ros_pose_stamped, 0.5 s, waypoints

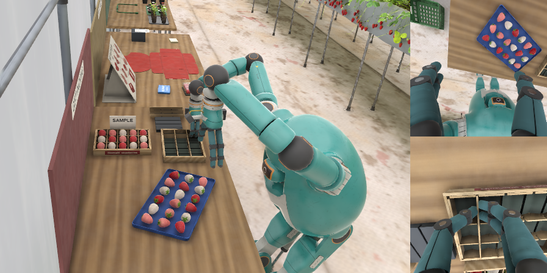R 309 -488 37, 0 4 -100, 18 98 4, 0, tips 0 -9 145, 12 6 146, -12 6 146. L 484 140 354, 0 0 -100, 0 -100 0, 126, tips 0 75 145, 12 -74 147, -12 -74 147. Camera 905 1157 1027, -32 -81 -50, -94 32 8
right_pose: {position: {x: 0.3094, y: -0.4884, z: 0.0368}, orientation: {x: 0.093, y: 0.995, z: 0.020, w: 0.000}}
right_gripper: {position: 0.0000}
right_thumb: {thumb_x: 0.0000, thumb_y: -0.0090, thumb_z: 0.1448}
right_index: {index_x: 0.0115, index_y: 0.0059, index_z: 0.1461}
right_middle: {middle_x: -0.0115, middle_y: 0.0056, middle_z: 0.1462}
left_pose: {position: {x: 0.4839, y: 0.1395, z: 0.3545}, orientation: {x: 1.000, y: 0.000, z: 0.001, w: 0.000}}
left_gripper: {position: 0.1261}
left_thumb: {thumb_x: 0.0000, thumb_y: 0.0751, thumb_z: 0.1454}
left_index: {index_x: 0.0115, index_y: -0.0740, index_z: 0.1466}
left_middle: {middle_x: -0.0115, middle_y: -0.0740, middle_z: 0.1466}

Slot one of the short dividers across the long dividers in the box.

right_pose: {position: {x: 0.3090, y: -0.4883, z: 0.0347}, orientation: {x: 0.097, y: 0.995, z: 0.021, w: -0.005}}
right_thumb: {thumb_x: 0.0000, thumb_y: -0.0050, thumb_z: 0.1428}
right_index: {index_x: 0.0115, index_y: 0.0029, index_z: 0.1451}
right_middle: {middle_x: -0.0115, middle_y: 0.0026, middle_z: 0.1452}
left_pose: {position: {x: 0.4837, y: 0.1393, z: 0.3546}, orientation: {x: 1.000, y: 0.007, z: 0.001, w: 0.000}}
